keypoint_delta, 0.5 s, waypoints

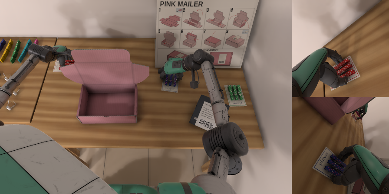R 112 765 533, 2 98 22, -98 -2 17, 54, tips 15 9 125, 24 78 125, 6 77 125, -10 40 66, -22 39 60. L -388 761 617, 0 100 1, 3 1 -100, 46, tips 15 -15 124, 24 -76 125, 6 -77 125, -10 -40 63, -21 -39 57. Base. Camera 781, 0 87 49, 100 0 0

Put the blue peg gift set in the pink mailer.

R485440462490499491530501501t502524497i499489498m500489497r500500497l501500497 L490450450499500515501500485t502476495i499512498m500511497r500499495l500499496 B500500499
